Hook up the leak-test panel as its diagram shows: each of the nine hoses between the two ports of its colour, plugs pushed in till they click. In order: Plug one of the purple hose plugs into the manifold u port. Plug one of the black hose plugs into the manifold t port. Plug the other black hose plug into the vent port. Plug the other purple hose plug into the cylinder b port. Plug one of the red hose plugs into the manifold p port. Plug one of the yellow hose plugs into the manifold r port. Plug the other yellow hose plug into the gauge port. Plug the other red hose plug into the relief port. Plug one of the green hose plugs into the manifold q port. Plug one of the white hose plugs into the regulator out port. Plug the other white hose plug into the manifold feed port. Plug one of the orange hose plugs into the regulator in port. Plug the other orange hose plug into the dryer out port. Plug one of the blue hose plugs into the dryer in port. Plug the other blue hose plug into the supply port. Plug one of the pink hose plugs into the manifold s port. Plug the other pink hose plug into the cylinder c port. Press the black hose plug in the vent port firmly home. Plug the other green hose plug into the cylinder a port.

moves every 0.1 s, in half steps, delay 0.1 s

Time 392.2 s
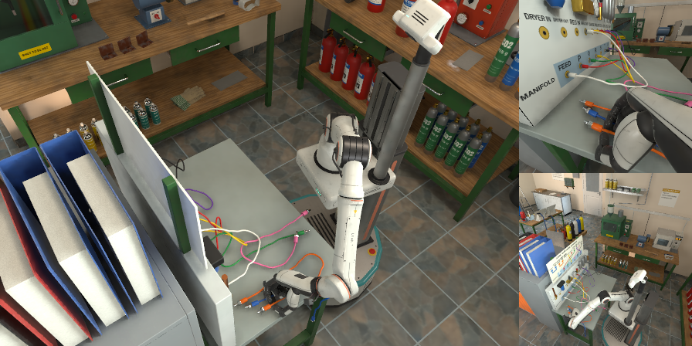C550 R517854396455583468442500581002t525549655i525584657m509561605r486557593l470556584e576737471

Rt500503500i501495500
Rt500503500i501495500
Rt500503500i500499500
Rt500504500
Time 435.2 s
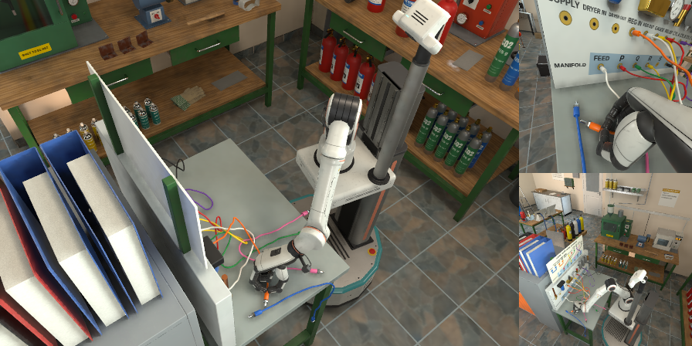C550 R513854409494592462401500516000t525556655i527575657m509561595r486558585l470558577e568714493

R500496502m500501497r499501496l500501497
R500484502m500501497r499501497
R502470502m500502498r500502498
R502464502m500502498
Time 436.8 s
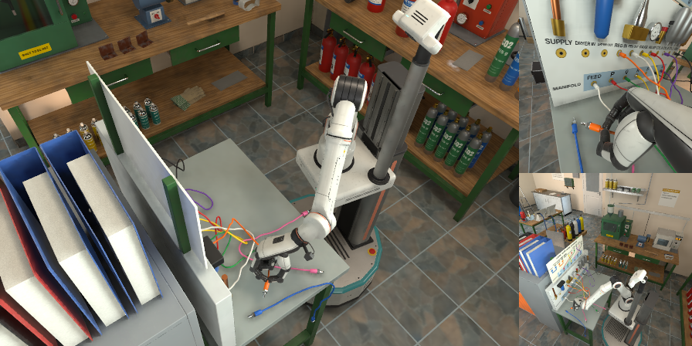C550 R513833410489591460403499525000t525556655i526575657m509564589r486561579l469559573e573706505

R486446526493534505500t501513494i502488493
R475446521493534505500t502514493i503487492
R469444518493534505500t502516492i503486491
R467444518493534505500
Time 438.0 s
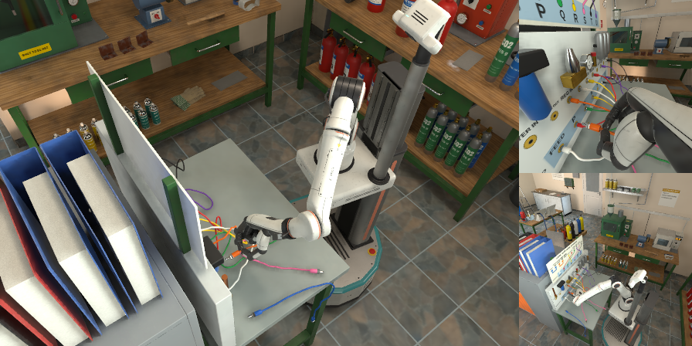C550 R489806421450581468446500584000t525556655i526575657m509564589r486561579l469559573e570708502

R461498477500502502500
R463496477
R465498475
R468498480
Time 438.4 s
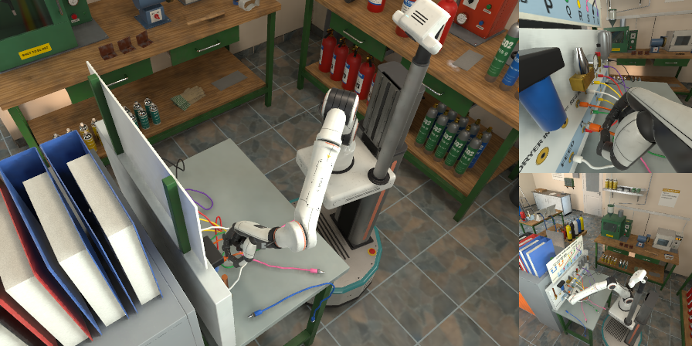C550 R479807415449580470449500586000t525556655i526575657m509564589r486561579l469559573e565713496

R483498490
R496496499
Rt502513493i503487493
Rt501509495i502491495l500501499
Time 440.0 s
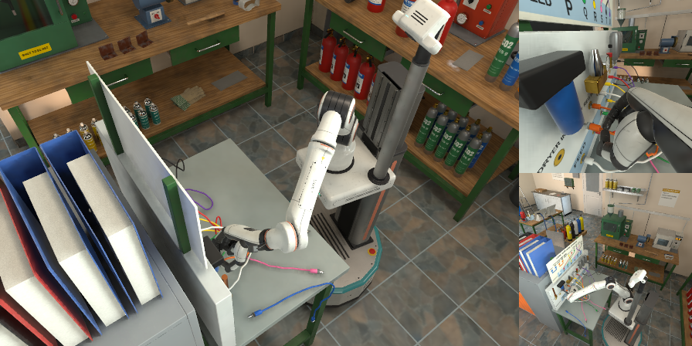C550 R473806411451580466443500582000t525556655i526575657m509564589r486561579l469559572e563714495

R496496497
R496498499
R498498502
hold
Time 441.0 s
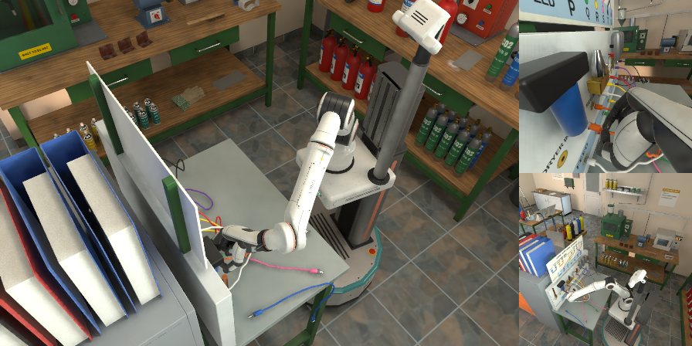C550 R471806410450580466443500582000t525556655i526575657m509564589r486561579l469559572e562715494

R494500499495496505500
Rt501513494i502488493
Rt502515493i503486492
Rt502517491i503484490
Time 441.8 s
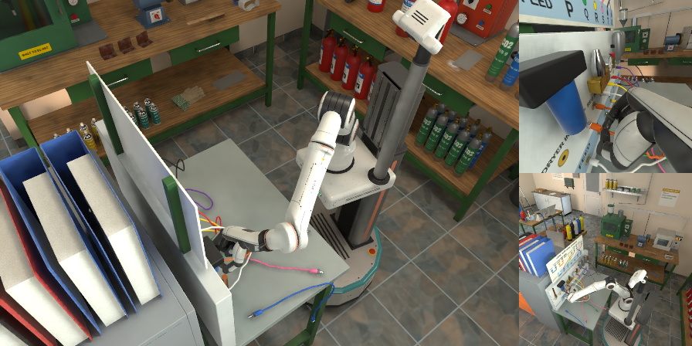C550 R471806409448577462441500581000t525557655i526575657m509564589r486561579l469559572e563714495

hold
Ri504480487
hold
hold
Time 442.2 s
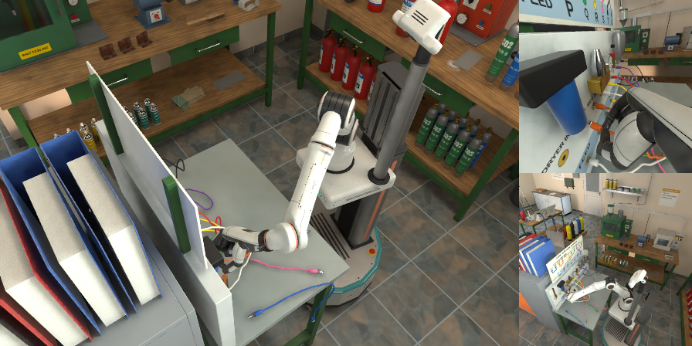C550 R471806409448577462441500581000t525557655i527575657m509564589r486561579l469559572e563714495

hold
R503496504
R509496507
R511498509
R513500510t502517491i503483490
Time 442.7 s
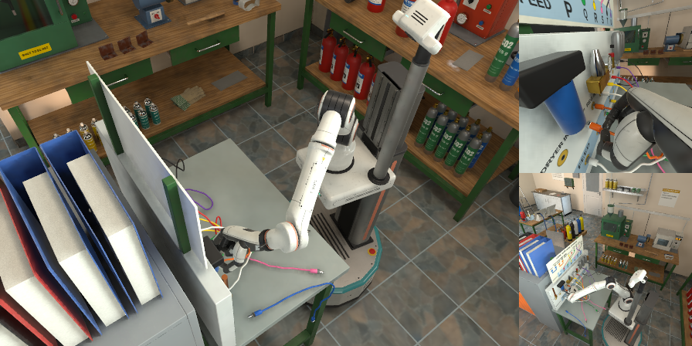C550 R472806410448577462441500581000t525557655i526575657m509564589r486561579l469559572e563714495

R511498508t502513493i503487493m500501498r499501498l500501499
Rt501510495i502490495
Rm500500499r500501499
Ri498490494m500499501l501500501
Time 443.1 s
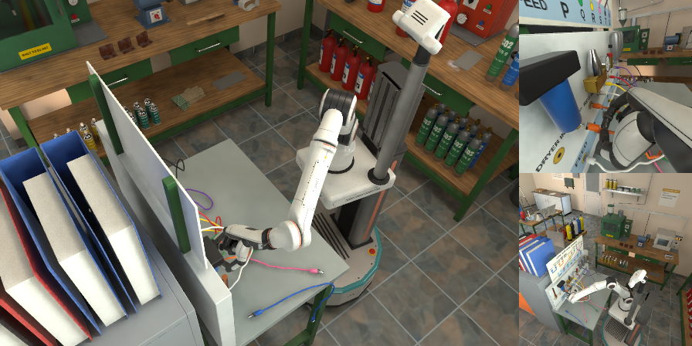C550 R473806411448577462441500581000t527556655i530575658m509565587r485562578l468560571e564713496

Rr500500501l501499501
Rt500512494i501489493
Rt501511494i502490494m500500501
hold
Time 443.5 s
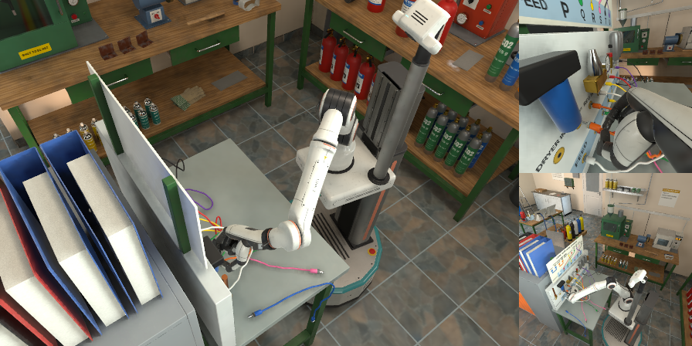C550 R473806411448577462441500581000t525556655i527575657m509564588r486562579l469560572e564713496

hold
hold
hold
R498508502
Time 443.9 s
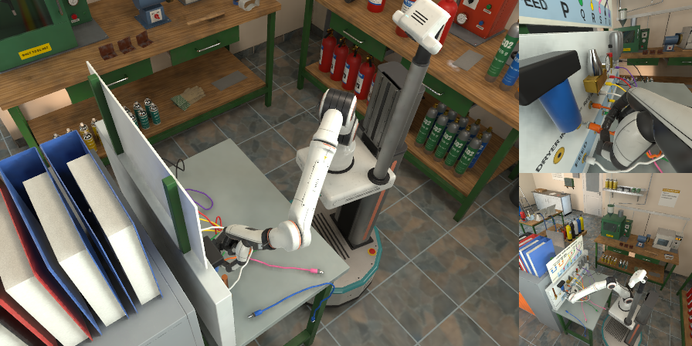C550 R473806411448577462441500581000t525556655i527575657m509564589r486561579l469559572e564713496

R494516497
R492512497
R494500497
R496494499
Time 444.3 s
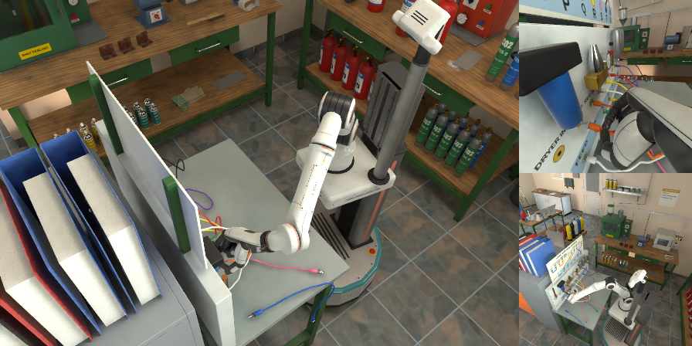C550 R472809410448577463441500581000t525556655i527575657m509564589r486561579l469559572e563715495

R496496499
hold
hold
R500496502
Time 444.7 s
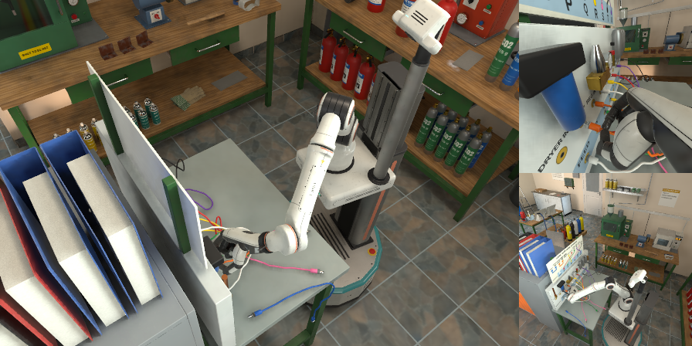C550 R471809409448577462441500581000t525556655i527575657m509564589r486561579l469559572e562715494

hold
hold
hold
hold
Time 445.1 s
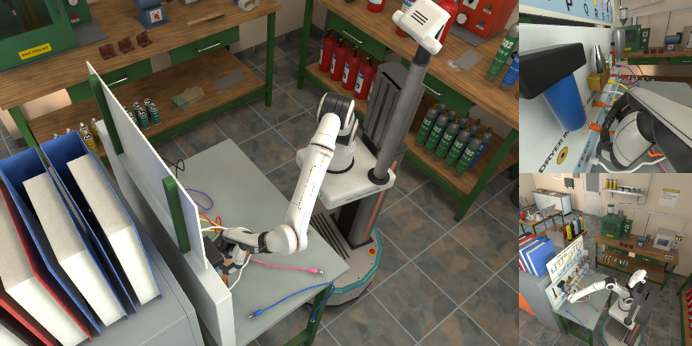C550 R471809409448577462441500581000t525556655i527575657m509564589r486561579l469559572e562715494

hold
R501494504
R499490504
R498488502
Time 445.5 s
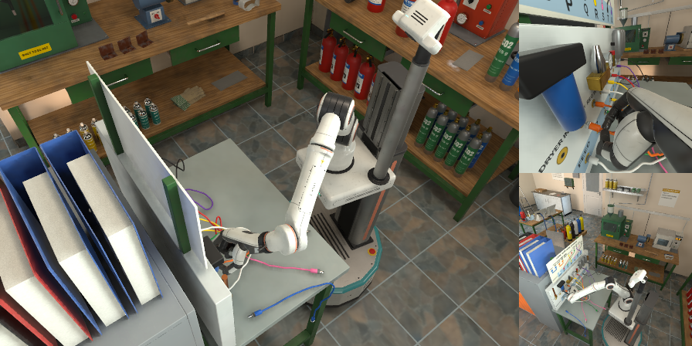C550 R471808409448577462441500581000t525556655i527575657m509564589r486561579l469559572e562715494

R498488502
R498488502i501489494
R498490502t501514492i502487492
Rt502516491i503485491
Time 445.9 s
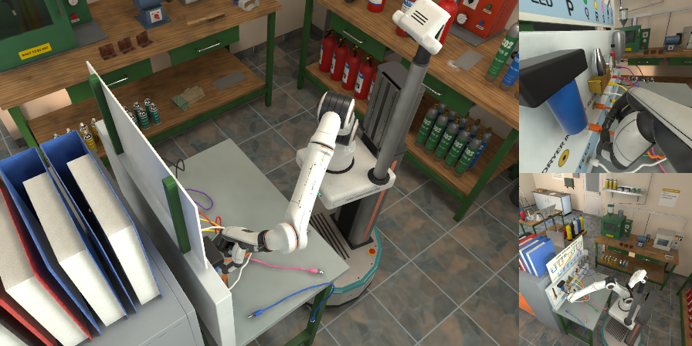C550 R471806409448577462441500581000t525556655i527575657m509564589r486561579l469559572e563715495

Rt502518490i503483489
Rt502520489i503481488
Rt503522488i505480487
Rt503522487
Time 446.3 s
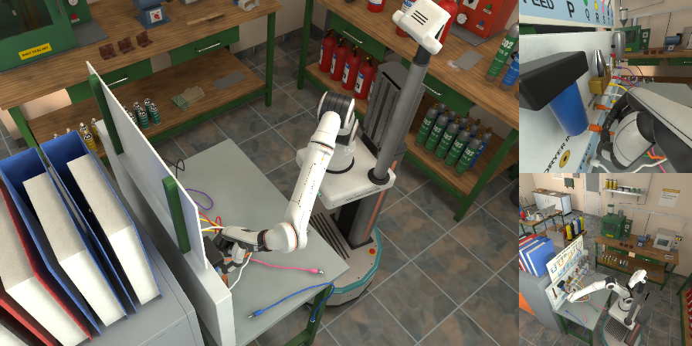C550 R470806409448577462441500581000t525557655i527575657m509564589r486561579l469559572e563715495

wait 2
R498498502497502504500
R496498499495500505500
R494500497497500504500
R492498497
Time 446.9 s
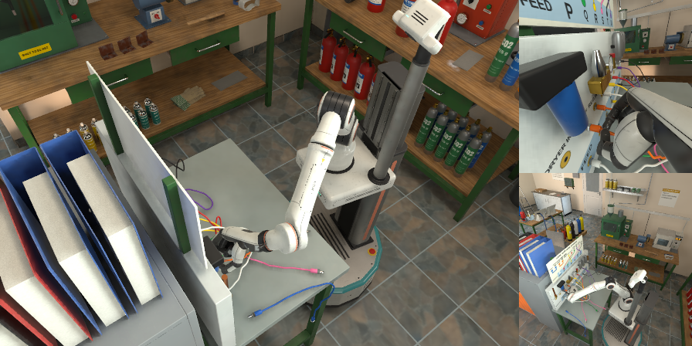C550 R470806409446575461441500581000t525557655i526575657m509564589r486561579l469559572e563715495

R490498497
R488498496
R490498497
R489498494498500502500
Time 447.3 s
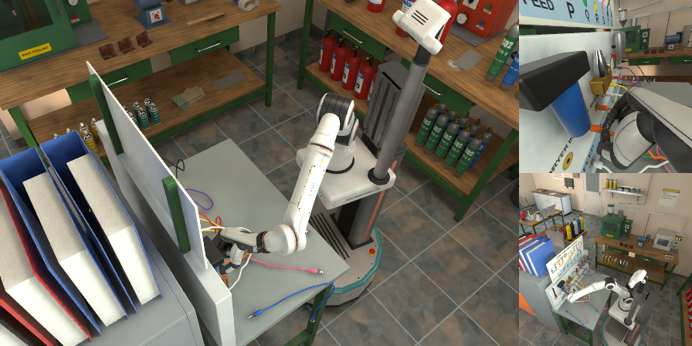C550 R469806408446575461442500581000t525557655i526575657m509564589r486561579l469559572e562715494

R487498494
R485498494
R483496492
R483496492
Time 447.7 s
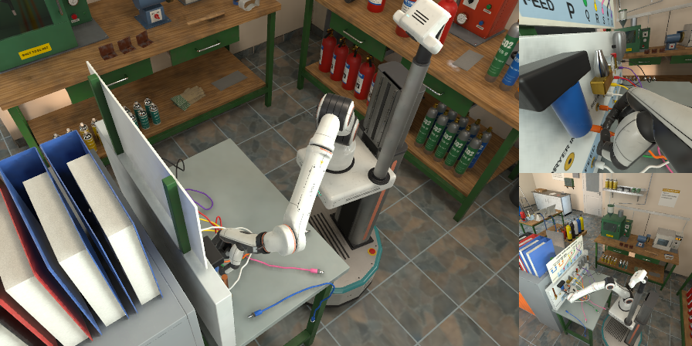C550 R468806407445574461441500581000t525557655i526575656m509564589r486561579l469559572e562716493

R487496494
hold
R494496499
R501496504
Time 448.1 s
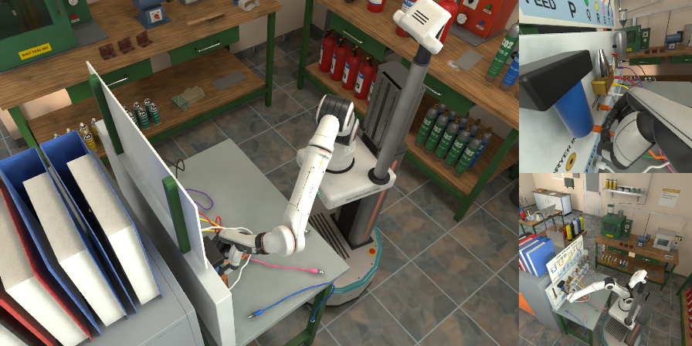C550 R468806407445574461441500581000t525557655i526575656m509564589r486561579l469559572e561717493

R505496507
R507496507
R505496507
hold
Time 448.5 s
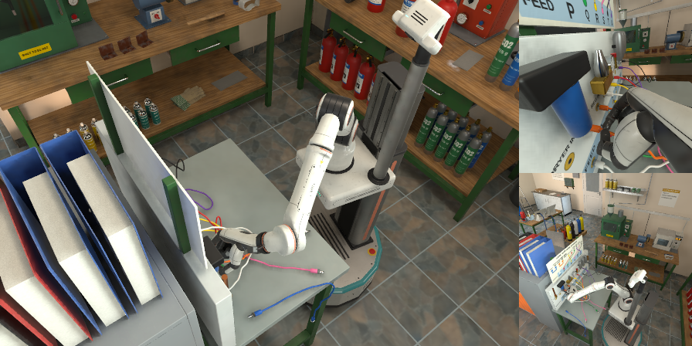C550 R468806408446574461441500581000t525557655i526575657m509564589r486561579l469559572e562715494

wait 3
Rt503519489i504483489m500500501r500499501l500500501
Rt501506494i501495494m500500503r500497504l501500504
Rt500492499i499509499m499498509r500496507l501497509
Rt499487500i498514500m499498514r500497512l501497507
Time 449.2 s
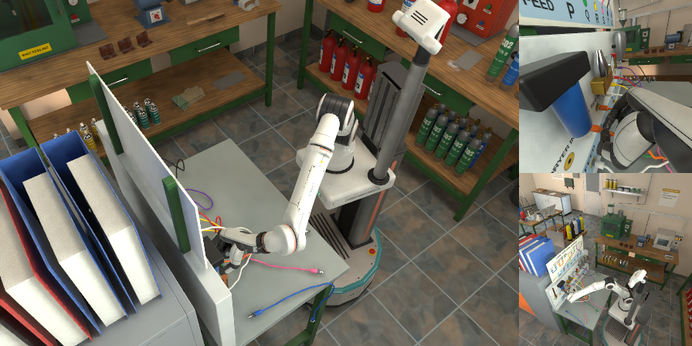C550 R468806408446574461442500581000t525556654i526576656m509564591r486559582l469559574e562715494

Rt499486501i498515501r500499510
Rt500492501i499508501m500500507r500500506l500500502
R502500502t500498500i500502500m500500503r500500503l501500502
Rr500500501l501500502
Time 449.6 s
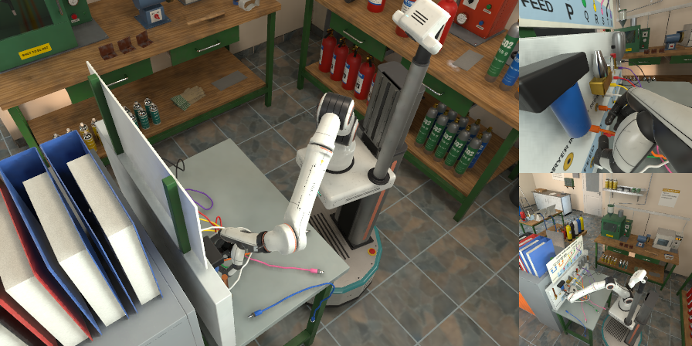C550 R469806408446574461442500581013t524542655i525591657m509562604r486557593l469556581e562715494

R507490507i500499500l501500502
R518474516t500501500l500500502
R533460526
R548454534l500499501
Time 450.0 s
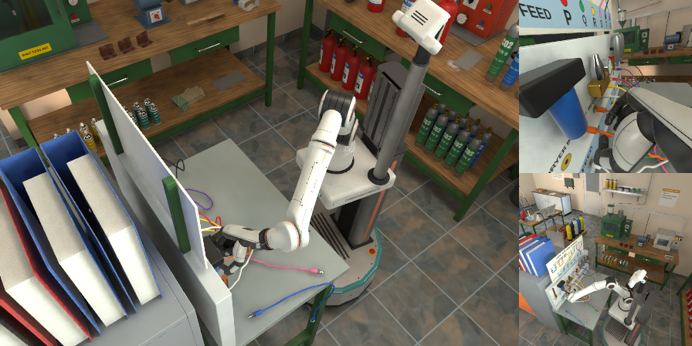C550 R471803410445574461441500581012t524543655i525591657m509561605r486557594l469556583e563714496

R559458540l501499501
R571464544502502498500
R581482527503502496500
R583506495503502494500
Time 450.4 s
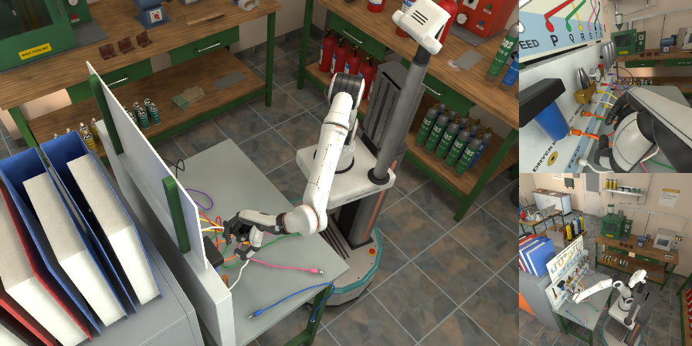C550 R485794418446574461442500581011t524544655i525591657m509561605r486557594l470555585e571706506

R577526466505504495500
R571538449507504493500
R566540442505504493500
R564542442503504492500
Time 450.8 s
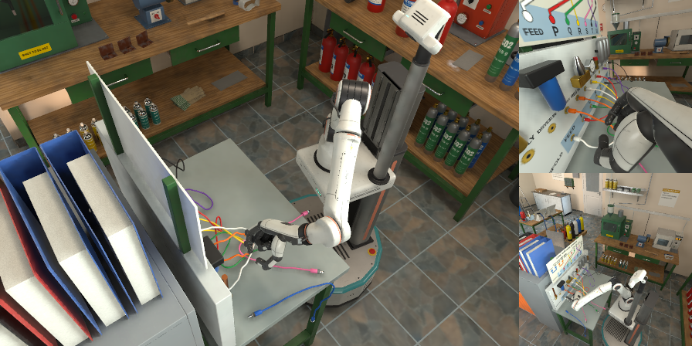C550 R502800410448578465444500583011t524544655i525591657m509561605r486557594l470555585e575708501

R562550446503502494500
R552562454503502494500
R541576463503502492500
R523584477503502494500
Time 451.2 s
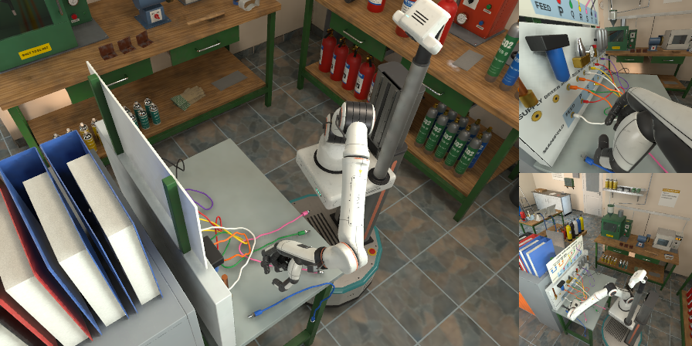C550 R515813399450581469446499584011t524544655i525591657m509561605r486557594l470555585e578717488

R512588487501500494500
R505586493501500496500
R497576494
R491568495
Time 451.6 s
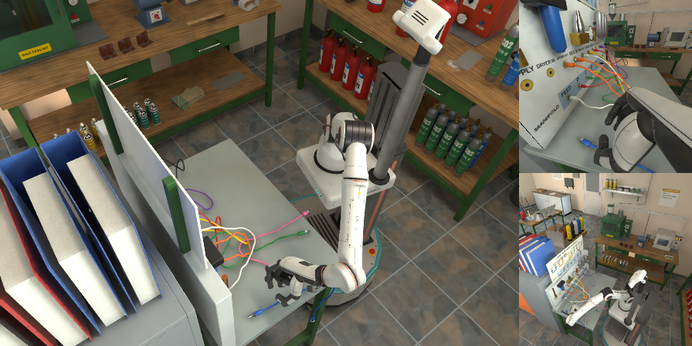C550 R517832396452583471448499585011t524544655i525591657m509561605r486557594l470555585e578727478

R489558494
R490546497
R494528499
R498510502
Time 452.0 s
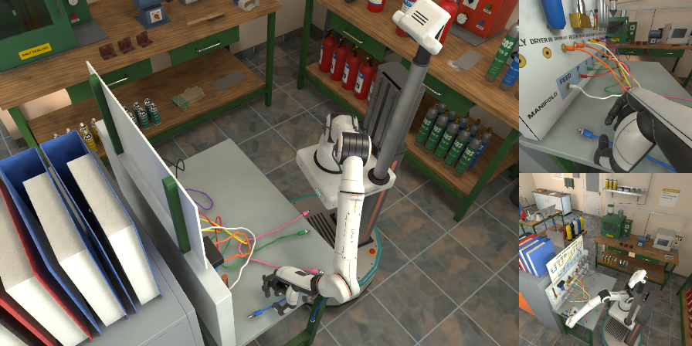C550 R515844395452583471447499585011t524544655i525591657m509561605r486557594l470555585e576735472

hold
hold
hold
R500498502
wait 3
R489506492500504498500t500504500i500494500
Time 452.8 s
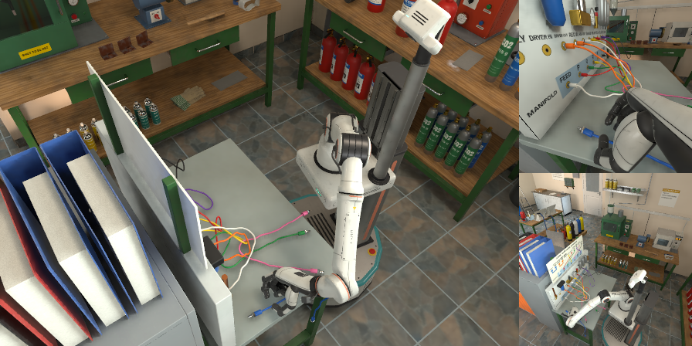C550 R515845394452583471447500585011t524544655i525591657m509561605r486557594l470555585e576735472

R480516485500506498500
R478522485500504500500t500504500
R481520487500504502500t501504498i501495497m500500499r500500499l500500499
R489518492t500499500i500499499m500500501r500501500l500500501
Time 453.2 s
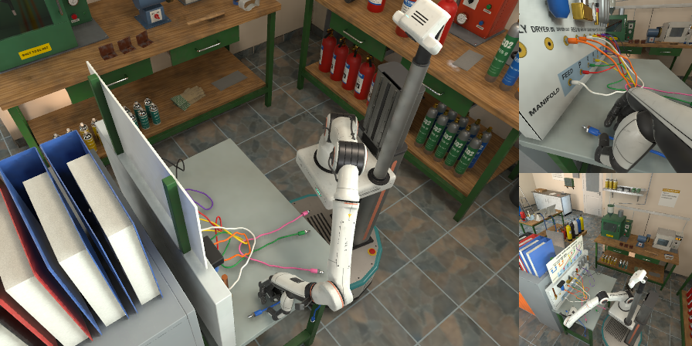C550 R511849391452583473450499587005t524548655i525586657m509561605r486557594l470555585e574741469

R496518497498500500500t500501499i501496498m500501500r500500499l500500499
R498516502t500506497i501492497m500501497r500501496l500501497
R500514502t500500501i500501501m500501501r500499500l501500500
R500508502r500500502
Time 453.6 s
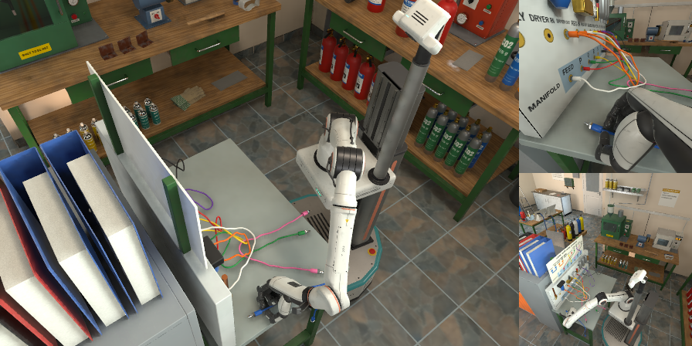C550 R509853390451583473451500587000t525552652i526579654m509562603r486558591l470556582e573745467

Rl500500502
Rl500500501
hold
hold
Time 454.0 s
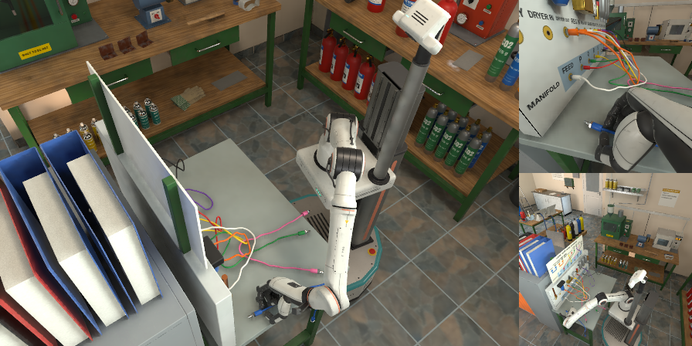C550 R509854390451583473451500587004t525548655i526585657m509562606r486557594l470555585e573746467

Rt499506500i500496500
Ri500495500
Rt500505500i501495500
Rt500503500i501495500
Rt500503500i500495500
